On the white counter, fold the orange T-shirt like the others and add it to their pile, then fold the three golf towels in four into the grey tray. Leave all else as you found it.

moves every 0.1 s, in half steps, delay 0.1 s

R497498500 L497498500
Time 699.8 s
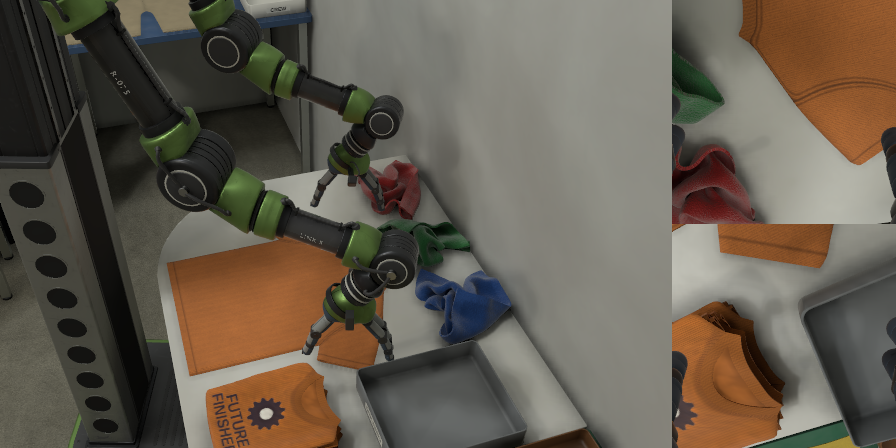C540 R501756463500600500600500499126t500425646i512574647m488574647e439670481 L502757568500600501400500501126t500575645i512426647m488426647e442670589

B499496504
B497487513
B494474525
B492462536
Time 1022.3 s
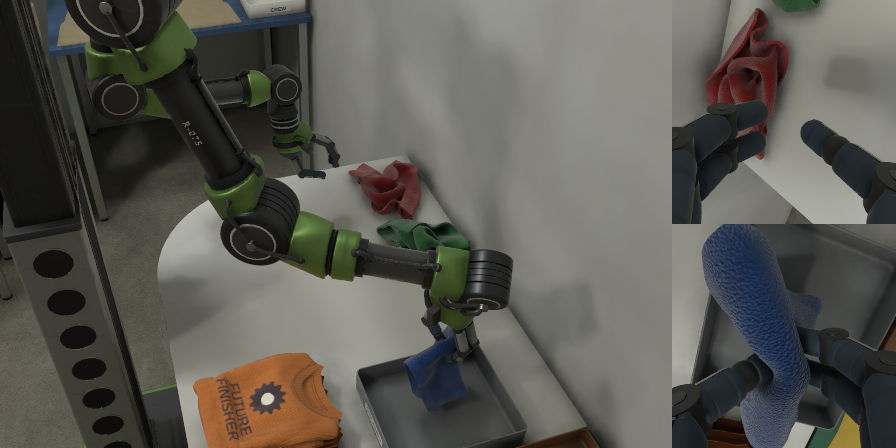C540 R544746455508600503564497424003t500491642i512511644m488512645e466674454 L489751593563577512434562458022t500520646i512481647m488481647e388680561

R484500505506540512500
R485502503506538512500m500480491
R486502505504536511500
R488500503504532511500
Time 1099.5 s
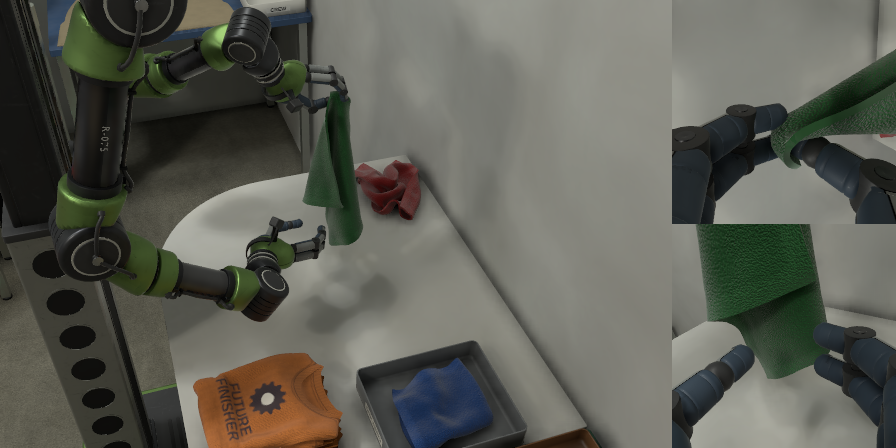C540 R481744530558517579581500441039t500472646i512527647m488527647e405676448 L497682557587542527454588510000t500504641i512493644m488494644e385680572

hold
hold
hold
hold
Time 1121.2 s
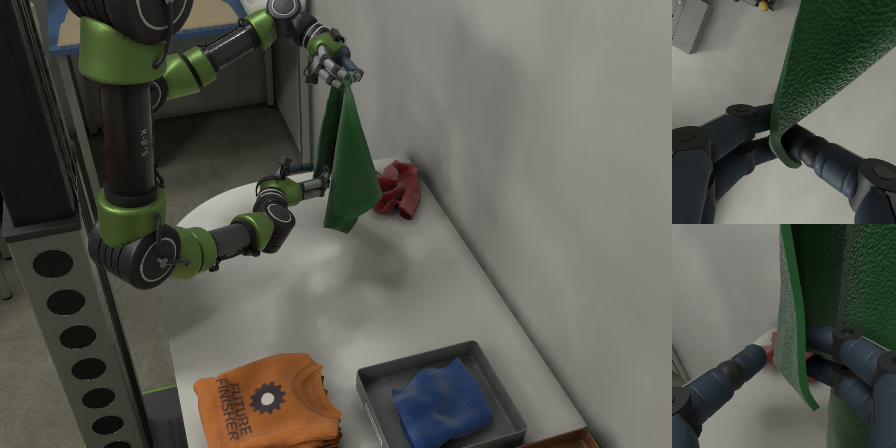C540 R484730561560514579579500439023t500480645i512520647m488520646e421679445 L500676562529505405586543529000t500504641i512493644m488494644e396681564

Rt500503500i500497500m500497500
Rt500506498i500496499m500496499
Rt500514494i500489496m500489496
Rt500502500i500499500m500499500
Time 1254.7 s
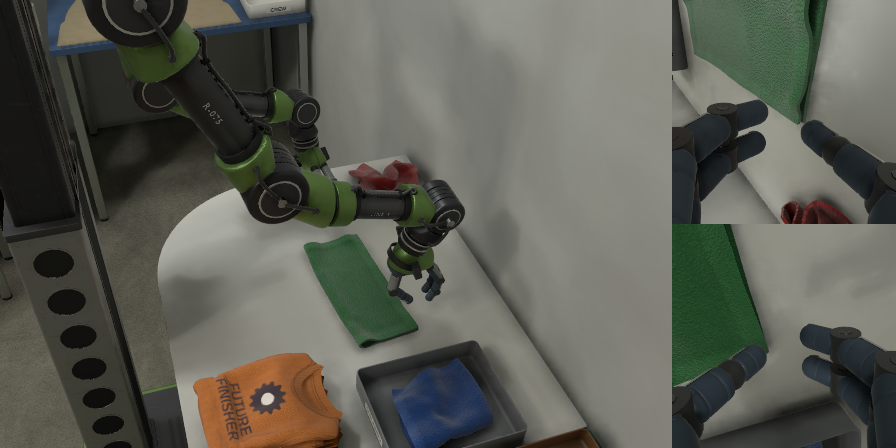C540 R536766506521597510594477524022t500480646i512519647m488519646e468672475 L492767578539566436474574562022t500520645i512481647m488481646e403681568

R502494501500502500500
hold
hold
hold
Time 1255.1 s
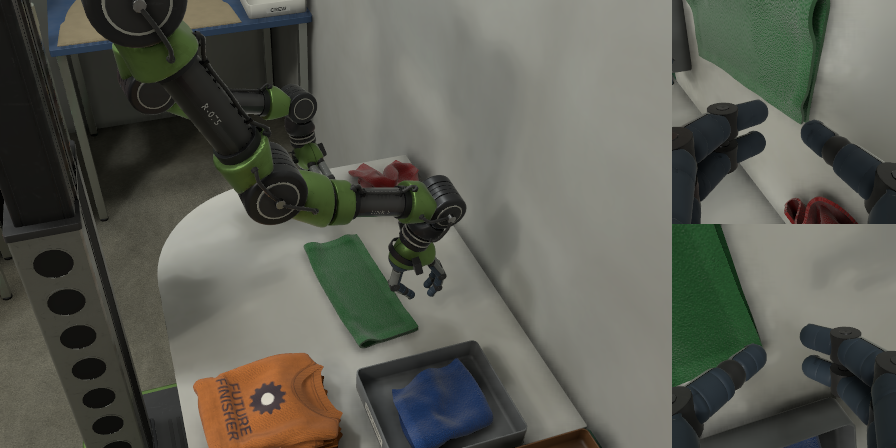C540 R537764507522597510595477521022t500480646i512519647m488519646e468672475 L490765578539566436474574562022t500520645i512481647m488481646e402681567

B500496500
B500484500
B500469500
B500457500
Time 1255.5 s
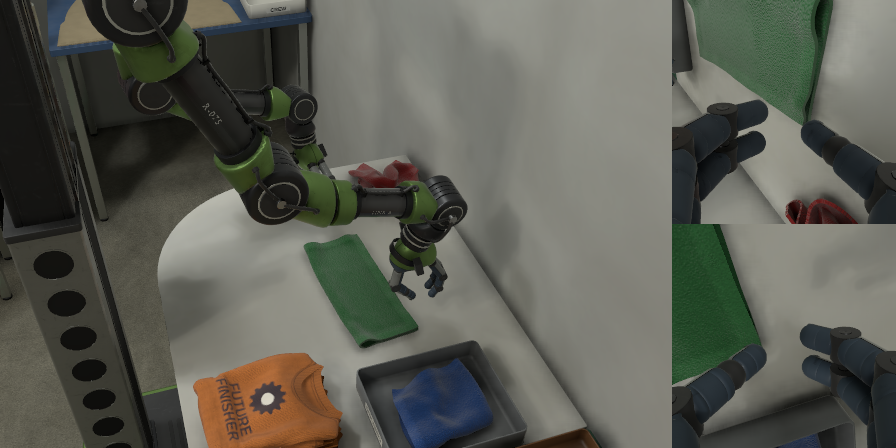C540 R538764506522597510595477521022t500480646i512519647m488519646e469672473 L491765577539566436475575561022t500520645i512481647m488481646e403681565

L503496487 B500452500
B500455500
B500467500
R494496511 B500484500
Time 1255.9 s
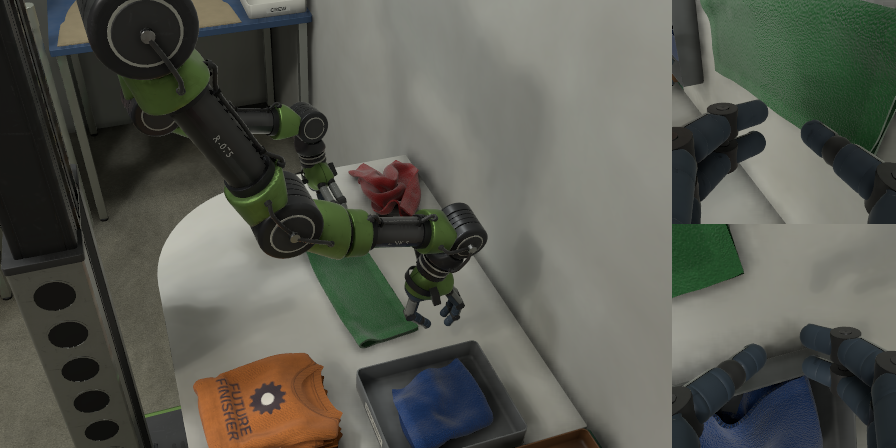C540 R544764485521597511595477521022t500480646i512519647m488519646e475672454 L497765556539567436474574562022t500520646i512481647m488481646e408681546

hold
hold
hold
hold
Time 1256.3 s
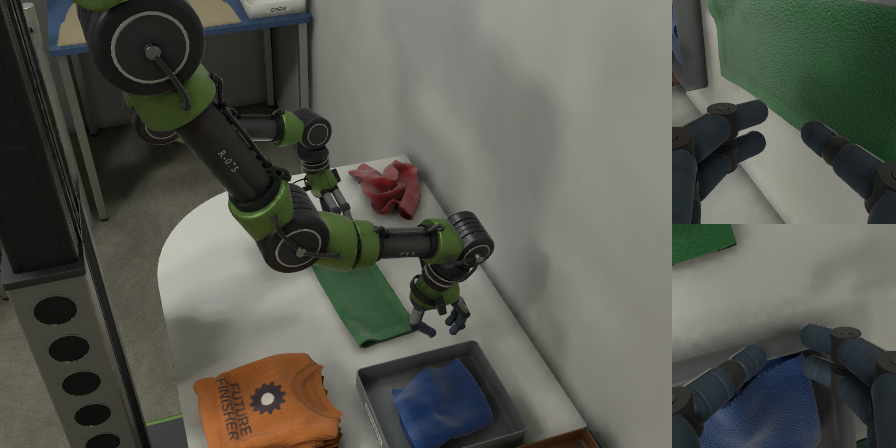C540 R545764483522597510595477521022t500480646i512519647m488519646e476672451 L498765554539566436474575561022t500520646i512481647m488481646e410681543

hold
hold
hold
hold
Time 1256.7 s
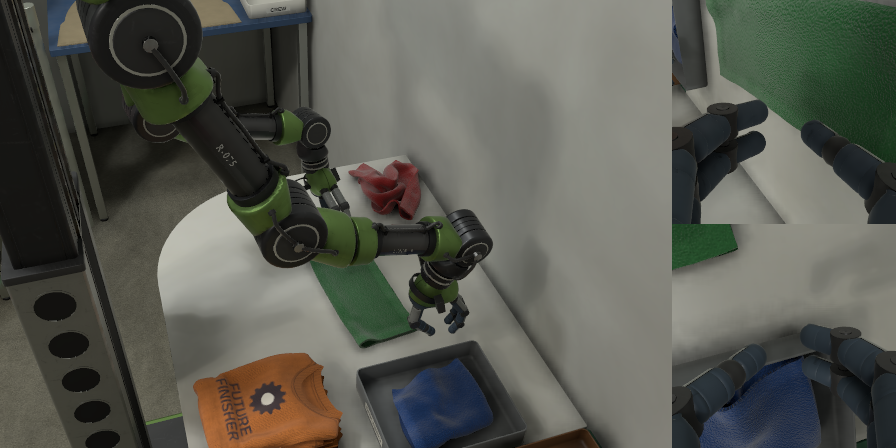C540 R545764482522597510595477521022t500480646i512519647m488519646e476672450 L498765554539566436474574562022t500520646i512481647m488481646e410681543

hold
hold
hold
hold
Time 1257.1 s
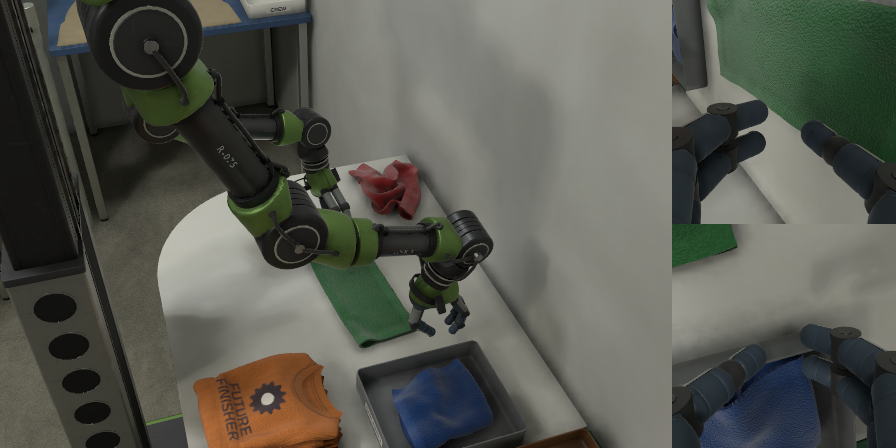C540 R545764483522597510595477521022t500480646i512519647m488519646e476672450 L498765554539566436474574562022t500520646i512481647m488481646e410681543

R498498499500502500500 L498498496499496502500
R498498503502504501500t500499500i500502500m500502500 L498496496499492502500t500502500i500498500m500499500
R494496511500508503500 L495496496498484506500
R491494515500512503500t500497500i500503500m500503500 L491494495497476508500t500503500i500497500m500497500
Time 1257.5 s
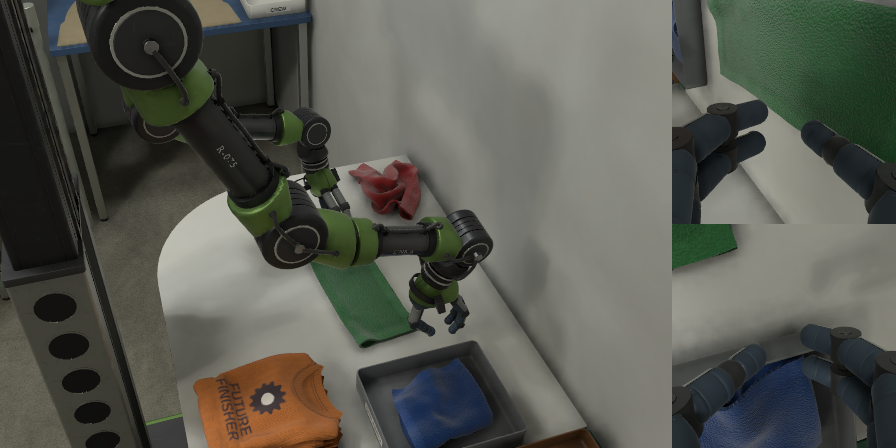C540 R545764483522597510595477520023t500479646i512519647m488519646e476672451 L498765554540566437473575561023t500520646i512481647m488481646e409681542

R489492521500518503500 L489492494494466511500
R487492523502520504500t500497500i500503500m500503500 L489492491493460512500t500503500i500497500m500497500
R486492525502522504500 L490490490492456514500
R488492526502522507500t500497500i500503500m500503500 L490490490492456514500t500503500i500497500m500497500
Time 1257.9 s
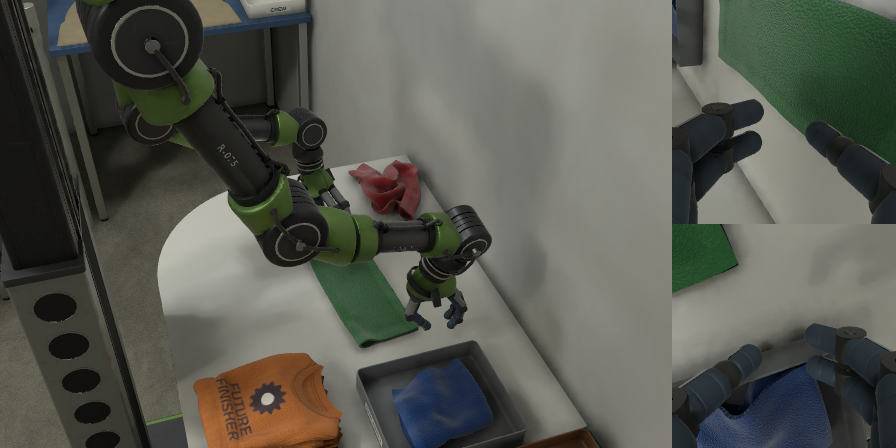C540 R544763486521597509597478513028t500477646i512522647m488522646e476672451 L497764553545567441462574555028t500523646i512478647m488478647e406681541

R486492527502524507500 L491490488492456514500
R486492527502524507500t500497500i500503500m500503500 L490492487492456514500t500503500i500497500m500496500
R484494528501524506500 L491492488492454514500
R485492529502524504500t500497500i500503500m500503500 L490492487491454515500t500503500i500497500m500497500
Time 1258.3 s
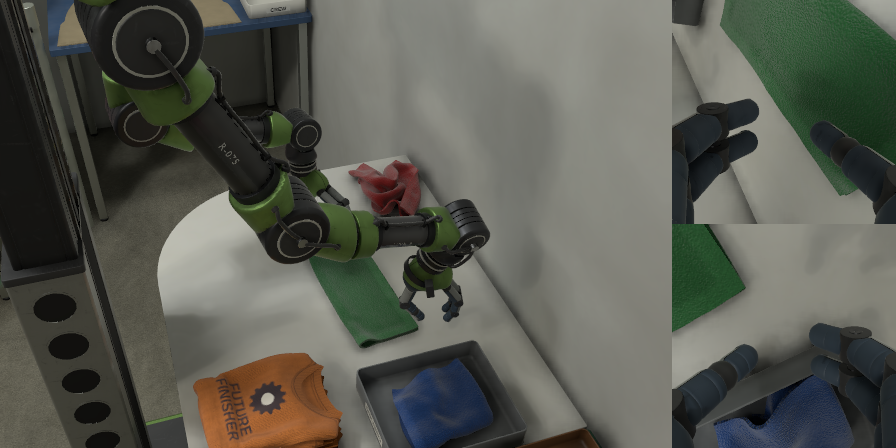C540 R542762491518598507598482498035t500474646i512525647m488525647e476672453 L496762552555569452442572537035t500527646i512475647m488475647e402681539

R484492528502524504500 L491492485491454515500m500498500
R484494528502524504500t500497500i500503500m500503500 L491492485491456515500t500503500i500497500m500497500
R485494526501522506500 L492492484492456514500i500497500
R484494528502522507500t500497500i500503500m500503500 L494492485492456514500t500503500i500496500m500497500
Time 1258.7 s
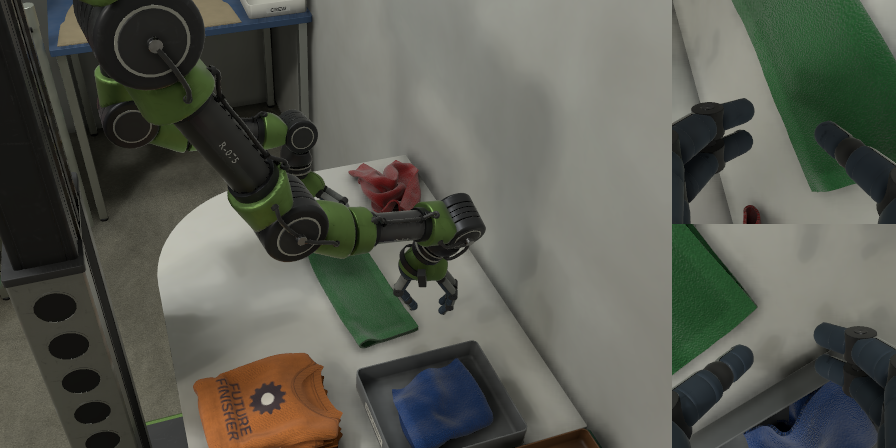C540 R540761495516599505598484485041t500470646i512528647m488528647e476672454 L495761550559572464428567516041t500530646i512472647m488472647e398680538

R485494529502522507500i500503500m500503500 L494492485492454514500
R484496528504524505500t500497500i500503500m500503500 L494494485492454514500t500503500i500497500m500497500
R484496528502524504500i500503500m500503500 L495494484492454514500
R484496528502524504500t500497500i500503500m500503500 L495494484491456515500t500504500i500497500m500496500
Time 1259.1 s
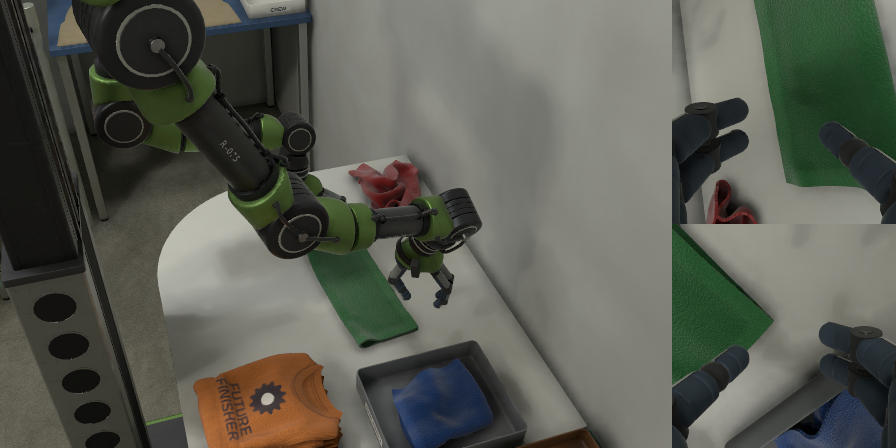C540 R537760500514599504595488472047t500468646i512531647m488531647e476671455 L494760548561576477421561494047t500533646i512468647m488469647e395680538

R484496528501524506500t500497500i500503500m500503500 L495496484491456515500t500503500m500497500
R484496528502524507500t500496500i500503500m500503500 L495496484490456513500t500503500i500496500m500496500
R482496529502522507500i500503500m500503500 L495496484489456511500t500502500
R482496529502522504500t500497500i500503500m500503500 L495496484487456507500t500503500i500497500m500497500
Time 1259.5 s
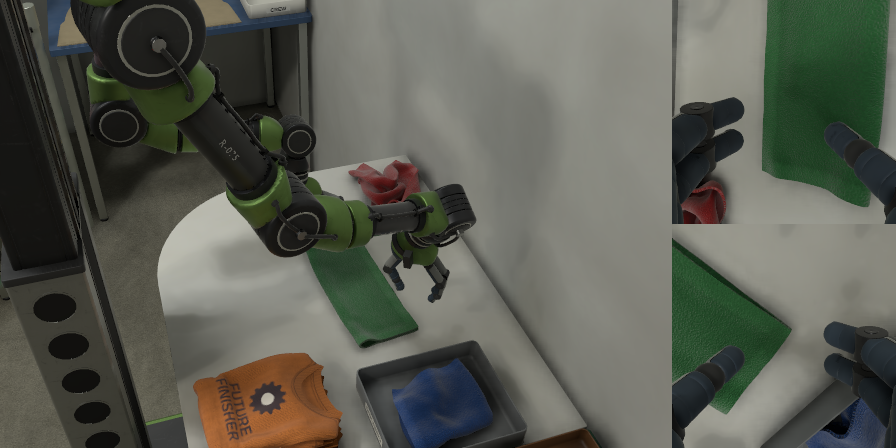C540 R535760505511599503591491459053t500464646i512534647m488535647e475671456 L493760545559580489421554471054t500536646i512465647m488465647e394680538

R480496533500524503500 L493498482485456503500
R480498533499524504500t500497500i500503500m500503500 L493498482483458499500t500503500i500497500m500497500
R478498536499524504500 L493498480482458497500
R476498537499524504500t500497500i500504500m500503500 L496496479482460497500t500503500i500497500m500497500
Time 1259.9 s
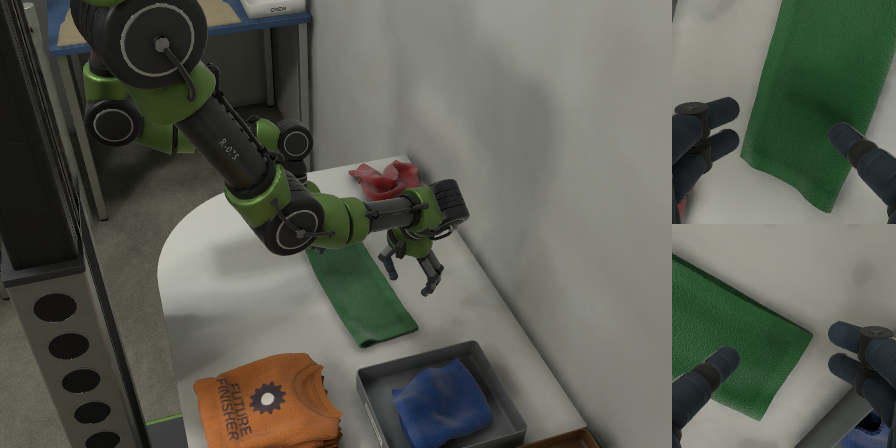C540 R532760510509600502585494447059t500461646i512537647m488537647e474672457 L493760543558582497430548447059t500539646i512463647m488462647e392679538

R475498539499524504500i500503500 L496498479482458497500
R472498539499522504500t500497500i500503500m500503500 L496498479482458497500t500503500i500497500m500497500
R472498539499522504500m500503500 L495498476482458497500
R472498539499524504500t500497500i500503500m500504500 L497498475482460497500t500503500i500497500m500497500
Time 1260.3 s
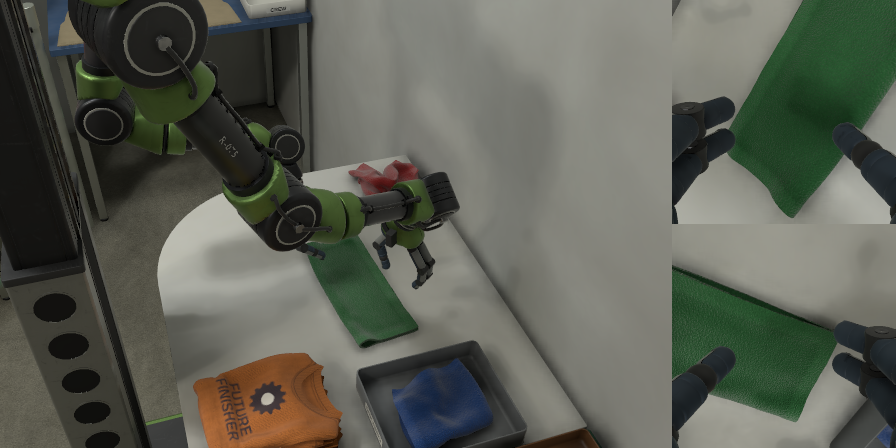C540 R528760517506600500577495436065t500458646i512541647m488540647e473672459 L492760540559581504446543428065t500542646i512460647m488460647e388679538

R474498538499524504500 L497498475482460497500
R474498538499524504500t500497500i500503500m500503500 L498498476482458497500t500503500i500497500m500497500
R474498538499524504500 L498498476482458497500
R475498536499524504500t500497500i500503500m500503500 L500498474481458495500t500503500i500497500m500497500
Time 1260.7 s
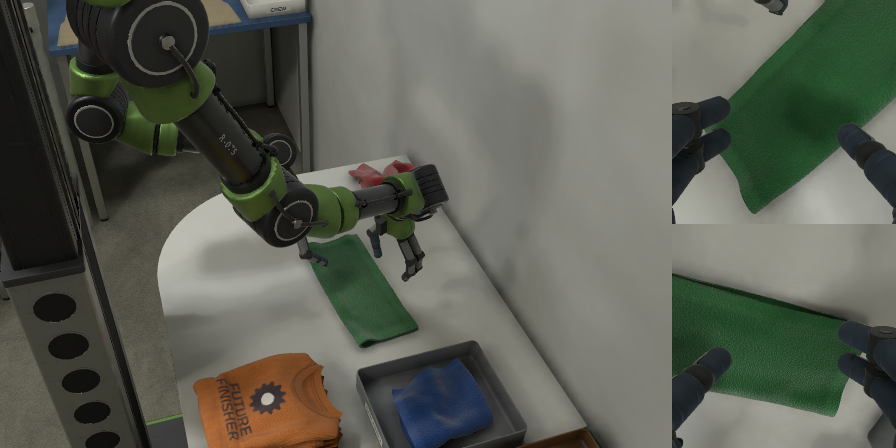C540 R525760523504600498569496428070t500456646i512543647m488543647e471671461 L492759537559580509463537415070t500544646i512457647m488457647e384678539

R476498532499522504500 L501498476481458495500
R478498529499522504500t500497500i500503500m500503500 L503498477482460497500t500503500i500497500m500497500
R479498527499524504500 L504498478484462498500t500502500
R483498522499524504500t500497500i500503500m500503500 L503498480485464496500t500502500i500498500m500498500
